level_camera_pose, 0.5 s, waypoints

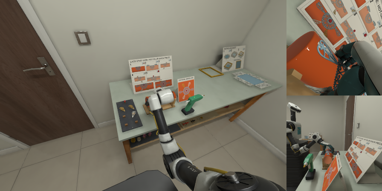R 129 499 512, 25 92 30, -33 -21 92, 71, tips 15 1 125, 21 87 126, 4 87 125, -13 87 122, -28 85 109. Base. Camera 594, 2 68 74, 100 -3 0
R532625378525592530467479592071t500500500i500500500m500500500r500500500l500500500 B500500500

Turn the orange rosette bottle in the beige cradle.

R533625377511568573476431568056t501518500i500491500m500495499r500497500
